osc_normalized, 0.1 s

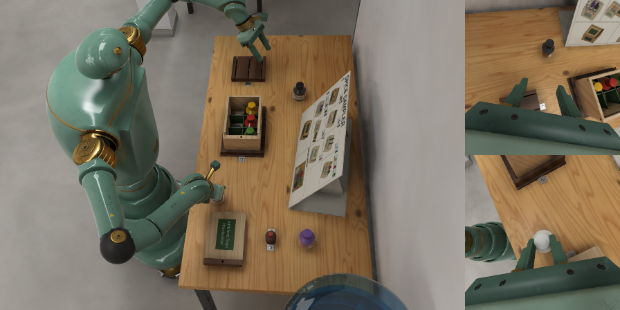R 402 -197 924, 12 48 -87, 97 -25 -1, 29. L 547 359 1022, 49 -23 -84, -42 -91 1, 58. Base. Camera 633 -940 2264, -11 55 -83, 99 8 -8

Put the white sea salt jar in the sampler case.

[0.001, 0.002, 0.043, 0.000, 0.000, 0.000, 1.00, 0.000, 0.000, 0.000, 0.000, 0.000, 0.000, -0.05, 0.000, 0.000, 0.000]
